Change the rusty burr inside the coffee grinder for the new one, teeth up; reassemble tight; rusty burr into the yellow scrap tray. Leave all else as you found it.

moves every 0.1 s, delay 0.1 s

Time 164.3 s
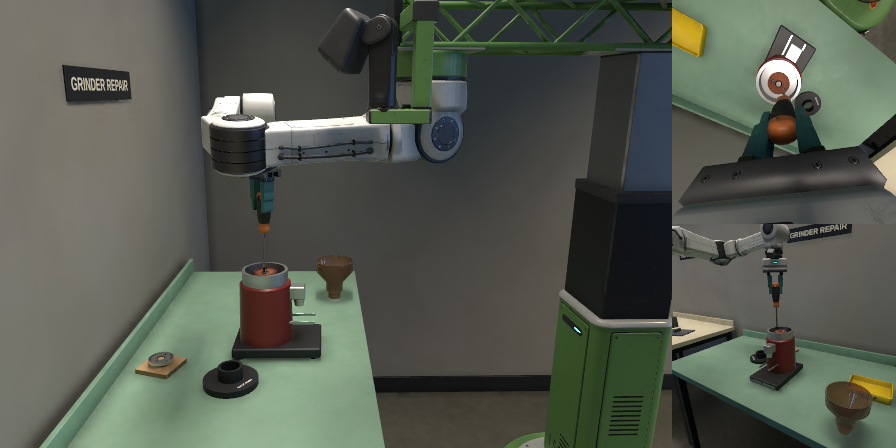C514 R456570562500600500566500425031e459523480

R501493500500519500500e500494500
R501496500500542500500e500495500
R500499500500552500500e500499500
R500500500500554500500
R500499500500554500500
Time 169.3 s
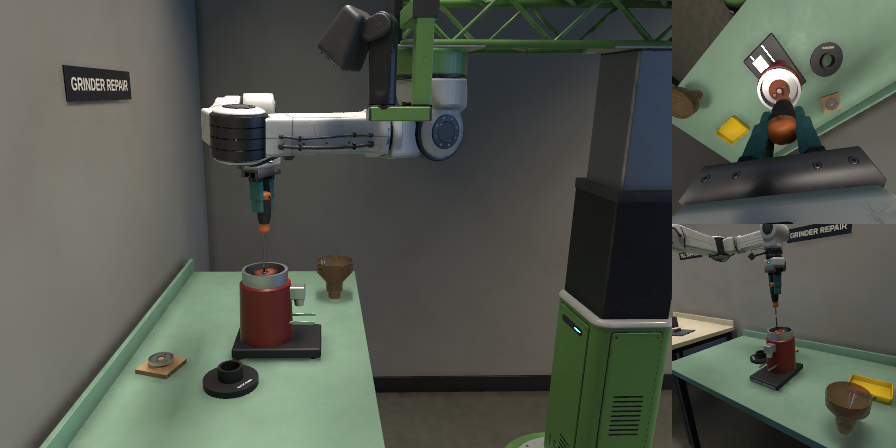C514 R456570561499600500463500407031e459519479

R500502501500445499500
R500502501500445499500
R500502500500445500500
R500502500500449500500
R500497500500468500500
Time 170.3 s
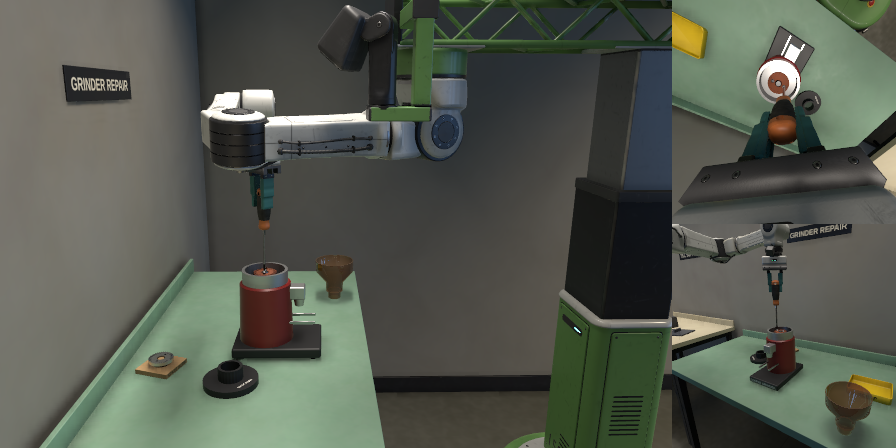C514 R456568562500600500557500418031e459521480

R500500500500554500500
R500499500500554500500
R500499500500554500500
R501500500500554500500
R500500500500554500500
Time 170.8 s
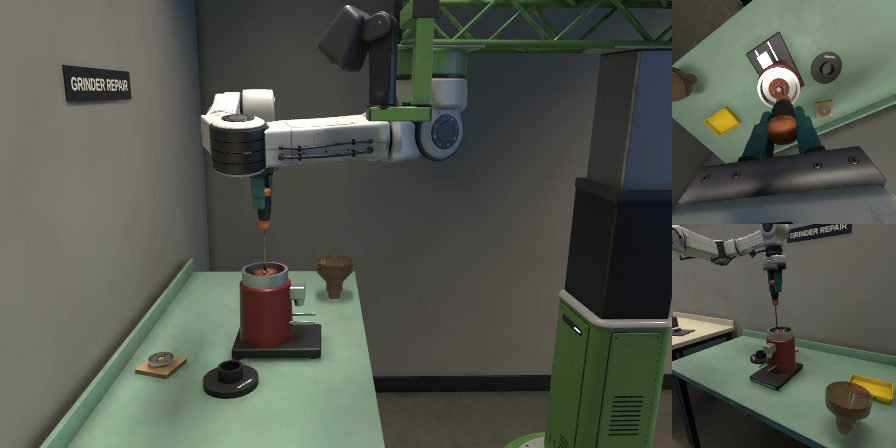C514 R456568561500600500461500408031e459523480

R500500500500554500500
R500499499500554500500e500477496
R500499499500554500500
R500499499500554500500
R500501500500554500500e500502499
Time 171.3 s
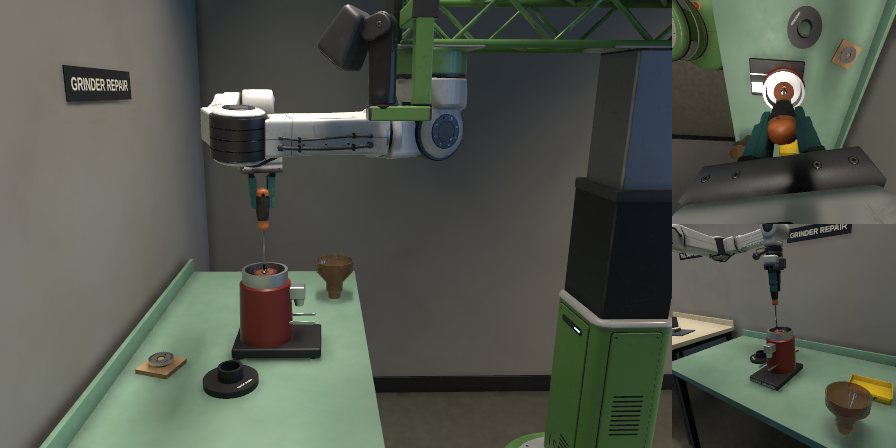C514 R456568561500600500404500473031e459519479

R500499500500554500500
R500499500500554500500
R500500500500554500500e500500499
R500500500500554500500
R500499500500555500500
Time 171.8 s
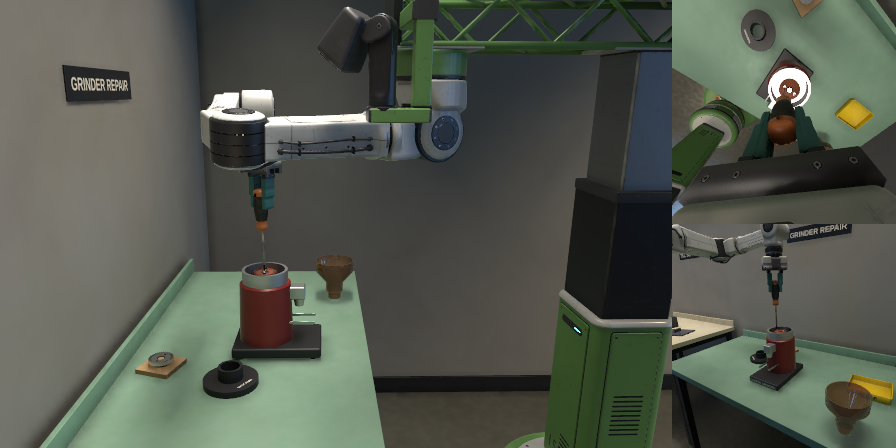C514 R456568561500600500433500574031e459520480

R500499501501555500500e500501501
R500500501501554500500
R500500500500554500500
R500500500500554500500e500500500
R500500500500550500500
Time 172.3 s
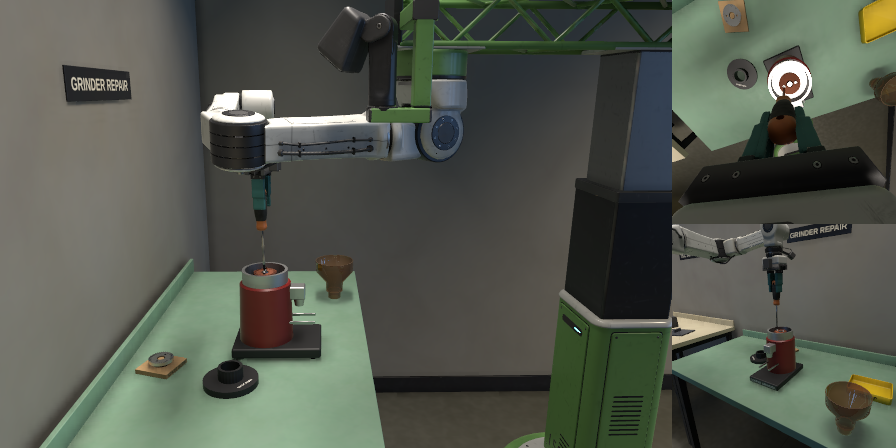C514 R456568561500600500527500596031e459522480

R500504500500532500500
R501508500500508500500
R501506500500480500500
R500502500500458500500e500500500
R500502500500447500500
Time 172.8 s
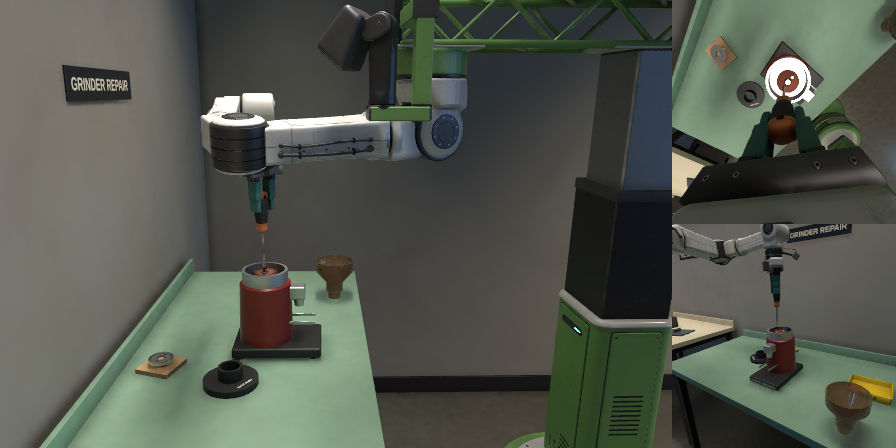C514 R456570561500600500558500581031e459523480

R500502499500445500500
R500502499500445500500e501500498
R500502499500445500500
R501502500499445500500e499499501
R501502500499445500500
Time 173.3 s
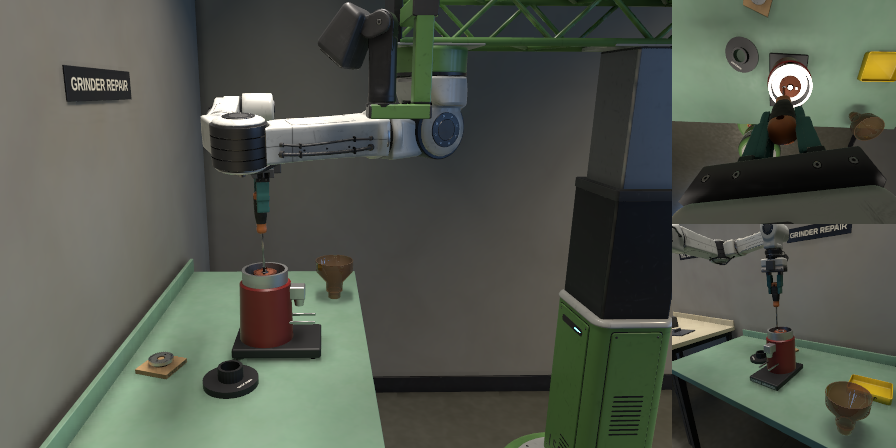C514 R456570561500600501474499597031e459523479

R500502500499445500500
R500502500500445500500e500499501
R501502500500445500500
R501502500500446500500
R500502500500446499500e500500501
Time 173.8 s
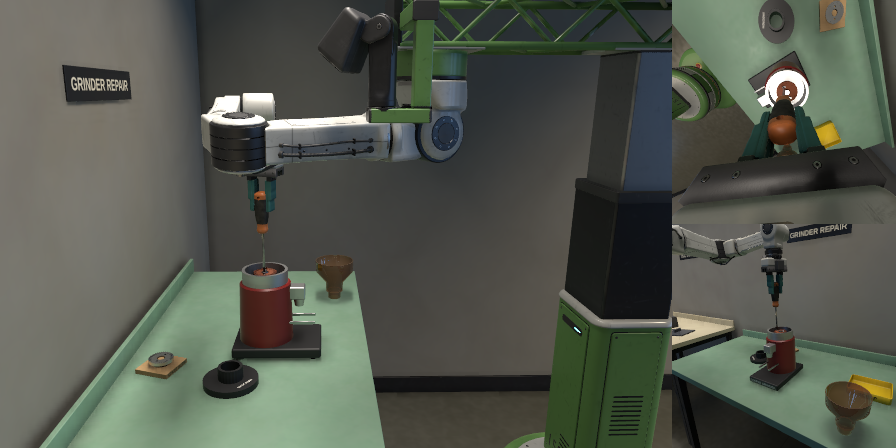C514 R456570561500600500402499520031e459522479

R500502500500445499500
R501502500500445499500
R501502500500445500500e500499500
R501502500500445499500
R500502500500446499500
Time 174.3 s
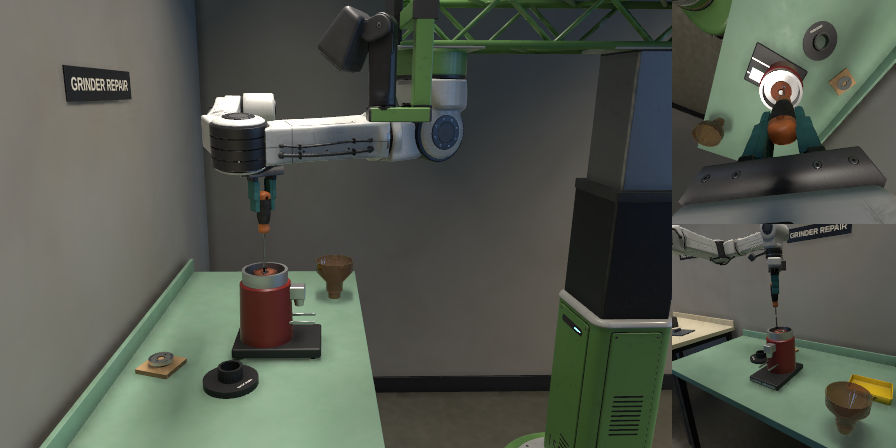C514 R456570561499600500423500436031e459522480

R500502500500446499500e500502500
R500502501500445499500
R500502501500445499500e500499500
R500502500500445500500
R501502500500445500500
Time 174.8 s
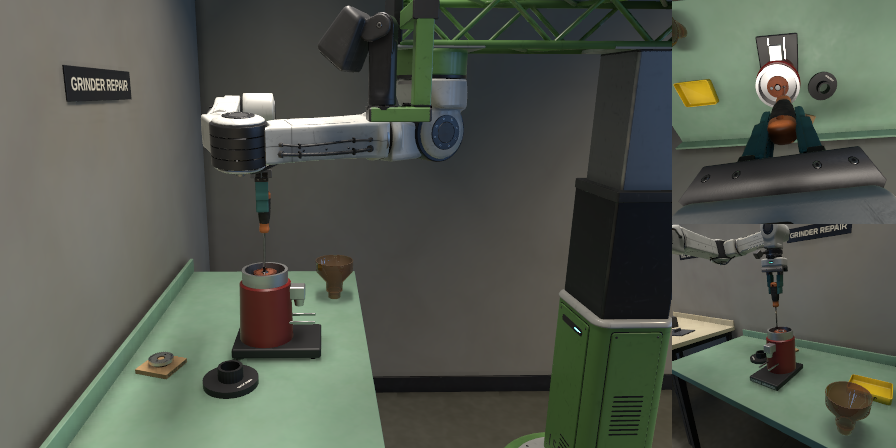C514 R456570562500600500513500401031e459522480

R500502500500449500500e500501499
R500502500500468499500
R500502500500488500500
hold
hold
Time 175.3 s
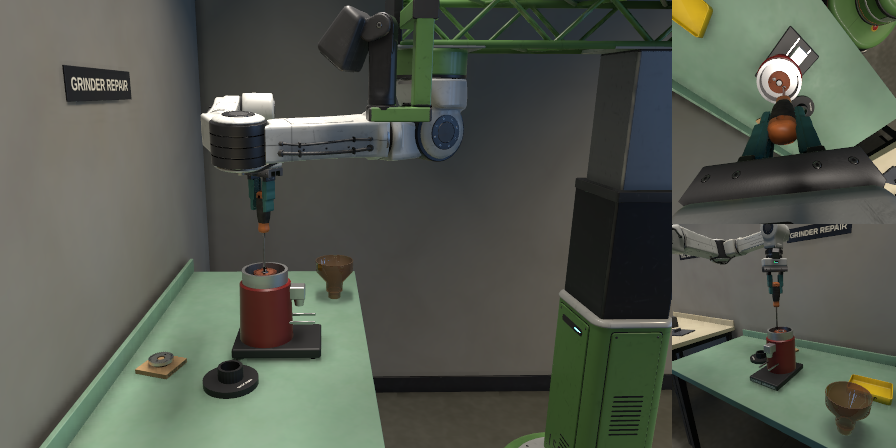C514 R456570562500600500579500439031e459522480

R500497500
R500493500500504500500
R501493500500522500500
R501496500500542500500e500498500
R501499500500552500500e500500500
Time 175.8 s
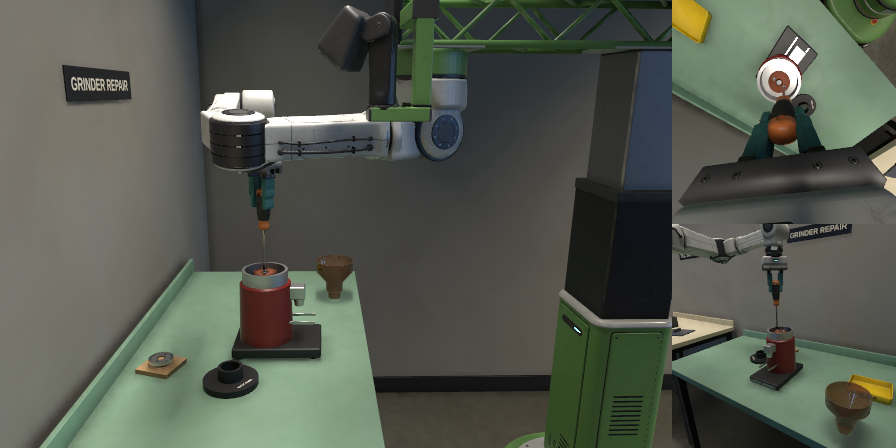C514 R456568561500600500571500429031e459521480

R501499500500554500500
R500499500500554499500e500500500
R500499500500554500500
R500501500500554500500
R501501500500554500500
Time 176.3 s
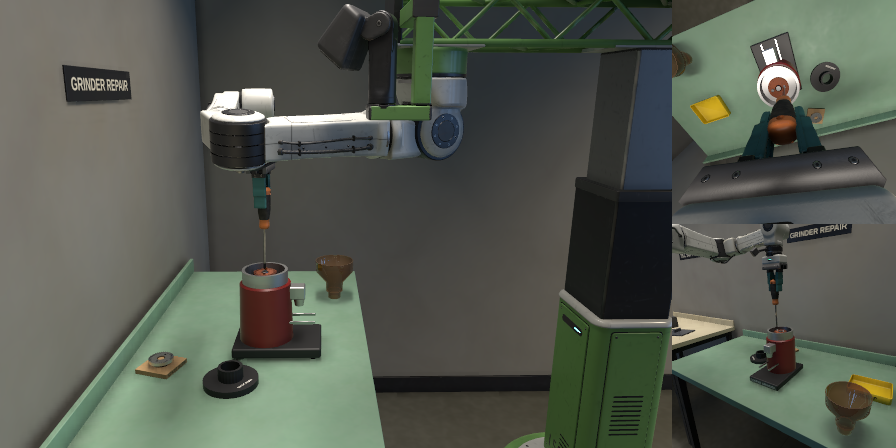C514 R456567562500600500480500402031e459521480

R500499500500554500500e500498499
R500499499500554500500
R500499499500554500500
R500500500500554500500
R500500500500554501500e500499499
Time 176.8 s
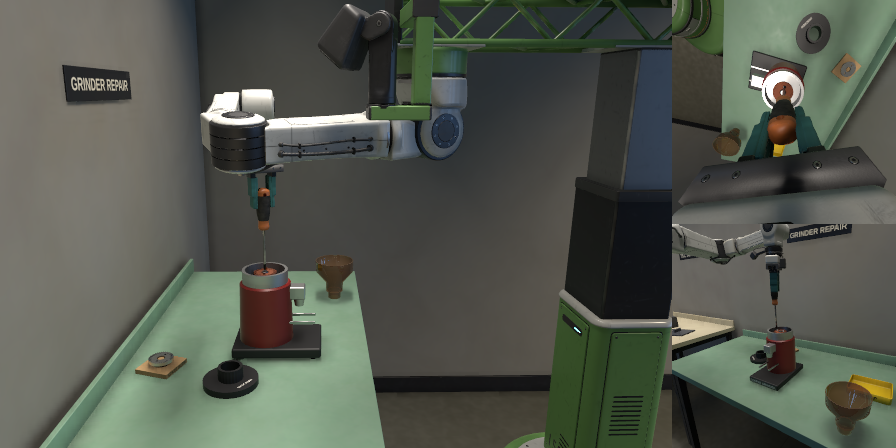C514 R456568561500600500411500454031e459522480

R500499500500554501500
R500499500500555500500
R500499500500555500500e500500501
R500500500500554500500
R500500500500554500500
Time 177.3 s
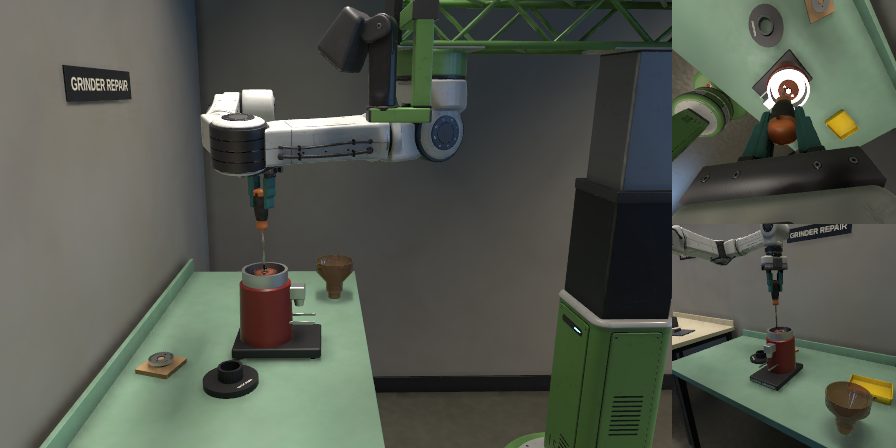C514 R456568561500600500420500560031e459523480

R500500501500554500500e500500499
R500499500500554500500
R500499500500554500500
R500500500500554500500e500500500
R500500501500554500500
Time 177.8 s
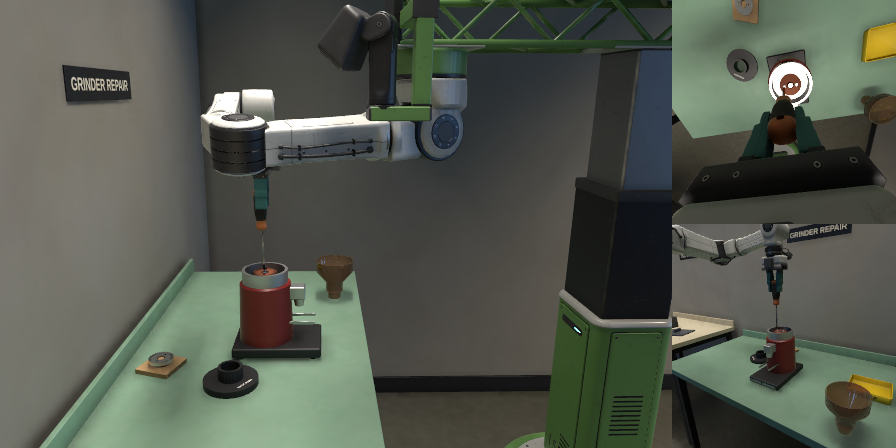C514 R456568561500600500507500600031e459523480

R500500500500551500500
R500504500500532500500
R501508500500508500500
R501506500500479500500e500501500
R500502500500457500500e500498500
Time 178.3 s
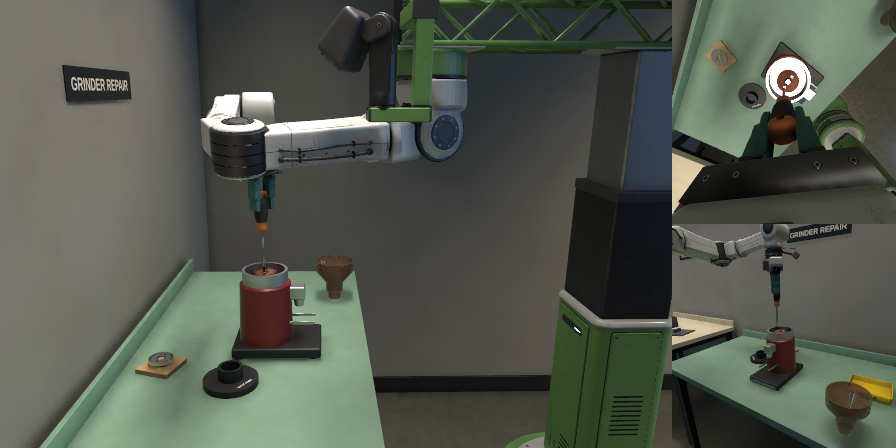C514 R456569561500600500568500574031e459525480

R500502499500447500500
R500502499500445500500
R500502499500444500500e500501501
R500502500500444500500
R501502500499444500500e500490498
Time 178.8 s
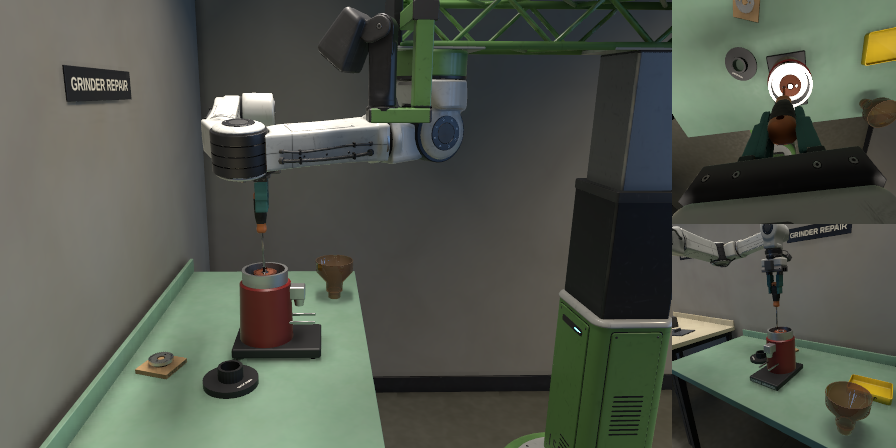C514 R456570561500600500493500600031e459525480

R501502500499445500500e500481498
R501502500500445500500
R500502500500445500500e500497500
R500502500500445499500
R501502500500445500500e500498500
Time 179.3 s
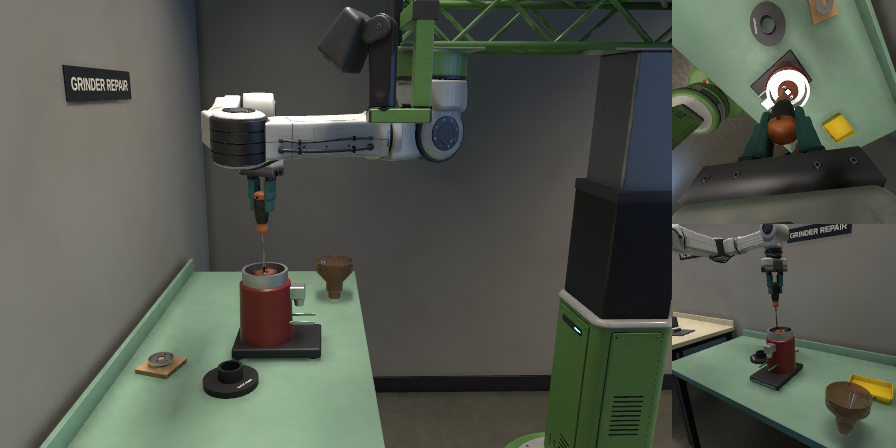C514 R456570561500600500407500537031e459520479

R501502500500445500500
R500502500500445500500e499500500
R500502500500445499500
R500502500500444499500e500499499
R500502500500445500500
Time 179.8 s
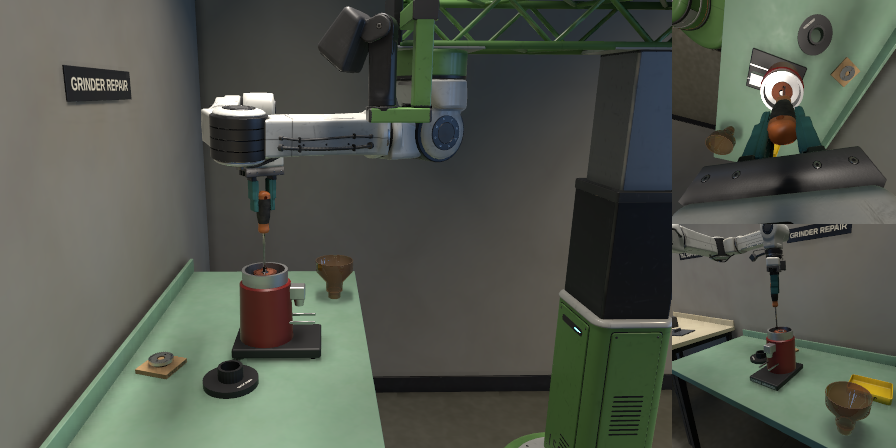C514 R456570561500600500420500440031e459519479

R500502500500449500500e500499499
R500501500500469500500
R500500500500491500500
R501499500500503500500
R501499500500505500500
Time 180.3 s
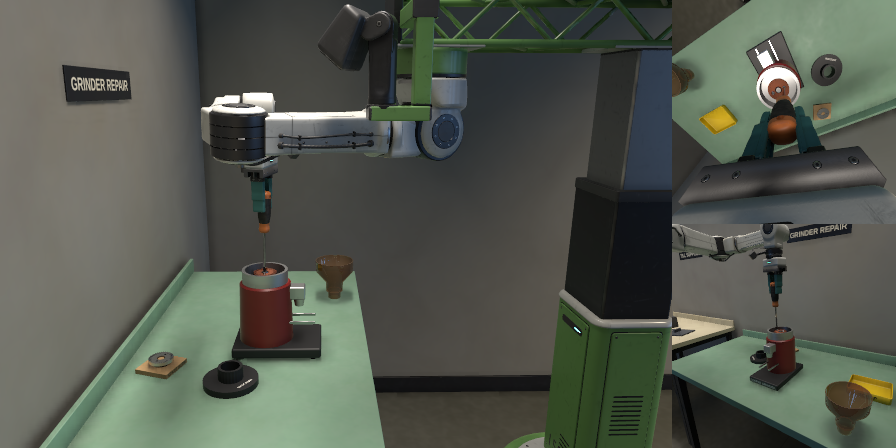C514 R456570561500600500475500403031e459518479

R500498500
R500497500
R500496500
R500496500
R500496500
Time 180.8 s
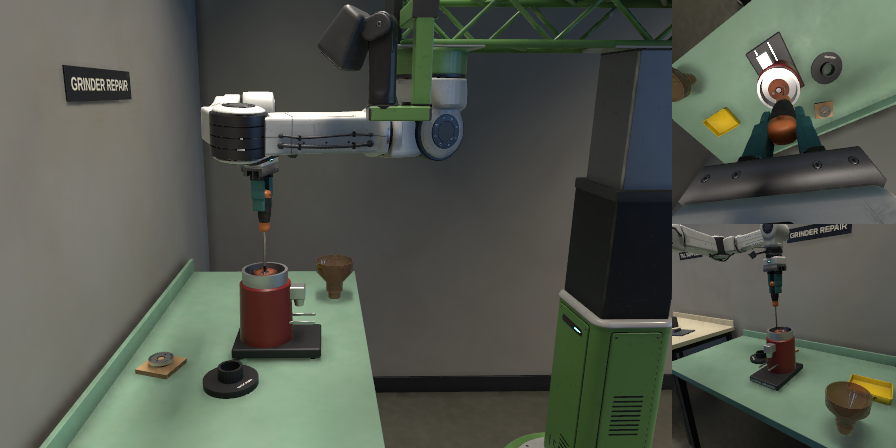C514 R456569561500600500471500404031e459518479

R500497500
hold
R501499500
hold
hold
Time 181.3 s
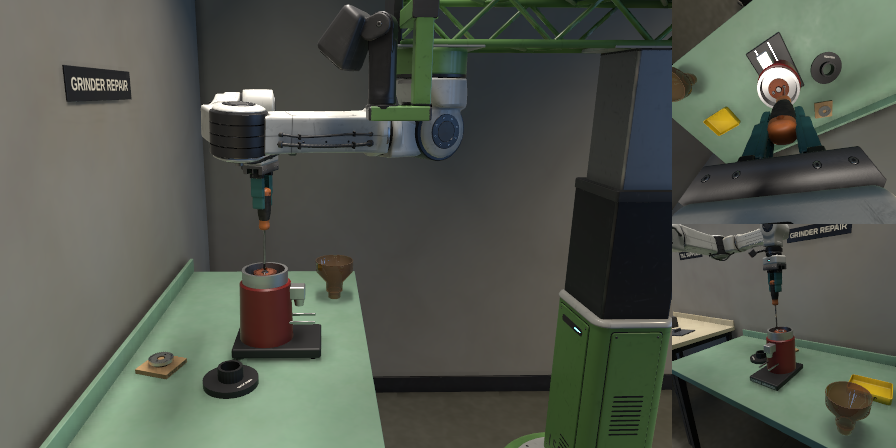C514 R456568561500600500471500404031e459518479

R500499500
Re499507501
hold
Re499520504
R500497498
R501491492
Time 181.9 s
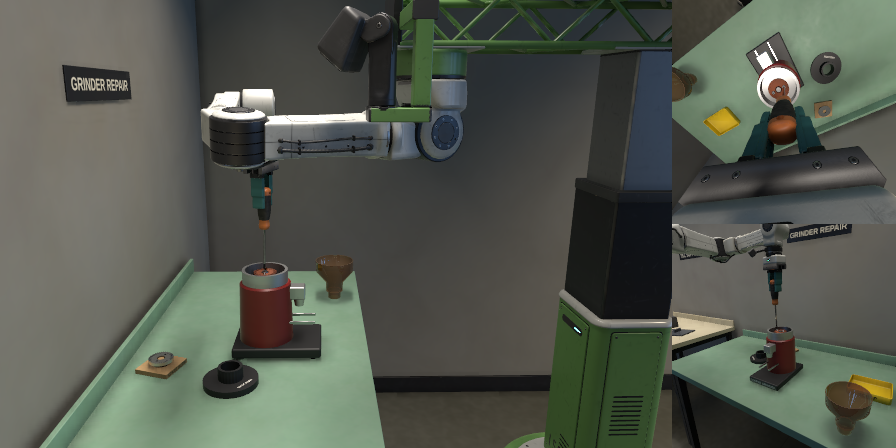C514 R456568561500600500471500404031e459522480

R503487482
R505491469500499500500
R506497458500497500500
R508504451500496500500
R508511449500496501500e536491449
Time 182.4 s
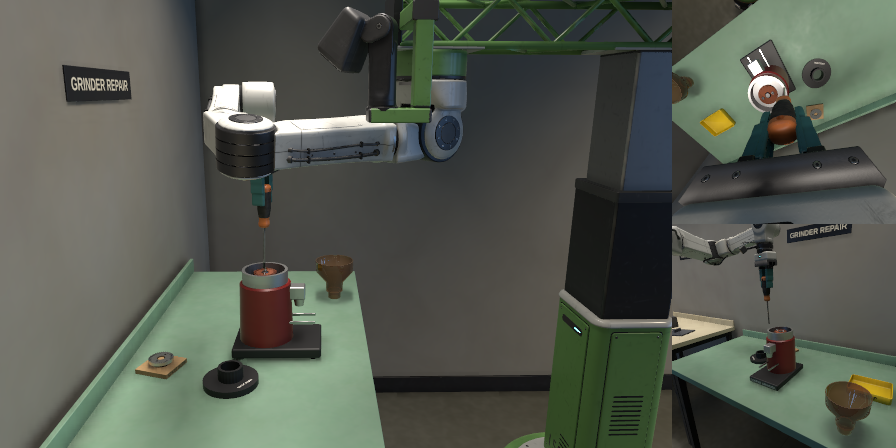C514 R458564551500600500472500404031e464523468

R506519450500496504500e540505451
R505525453500496508500e543523456
R504532457501496509500e547530461
R503533459501497510500e553523461
R504535459501497510500
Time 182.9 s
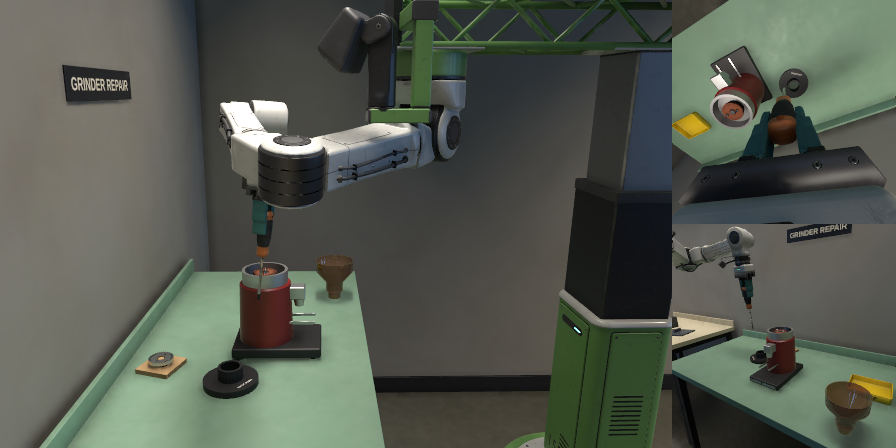C514 R461575523489599501480499402031e487531443

R504535459501497510500
R504535459501497510500
R504535460501497510500e571520480
R504534460502497510500e574517486
R504534459502497510500e577522495
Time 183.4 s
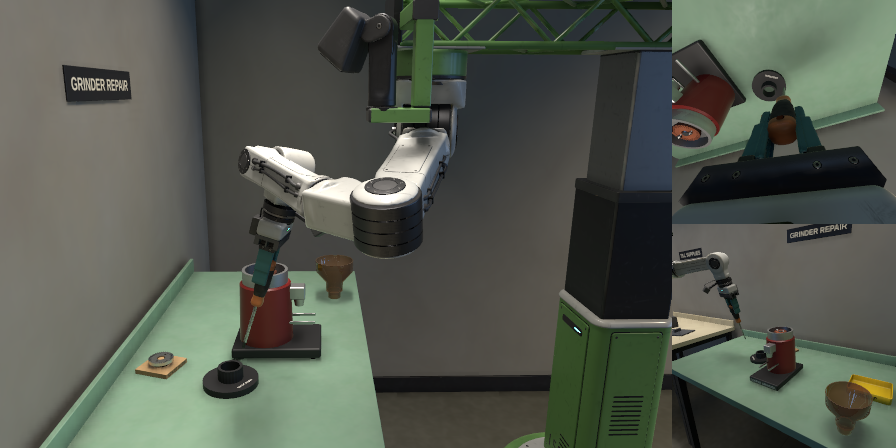C514 R463593503473596502485498401031e522544429

R504534460502497510500e575523503
R503534464502497509500
R503534471501498507500
R503532479501498504500
R502529488500499502500
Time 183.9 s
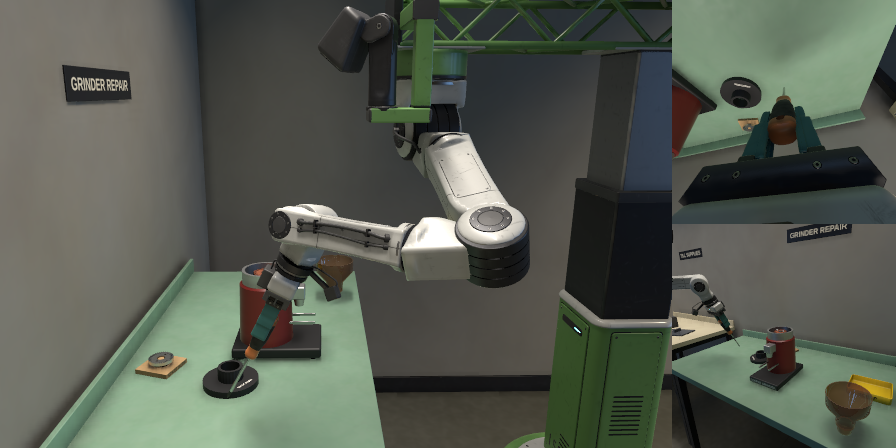C514 R465614482455589504490500400031e557554430

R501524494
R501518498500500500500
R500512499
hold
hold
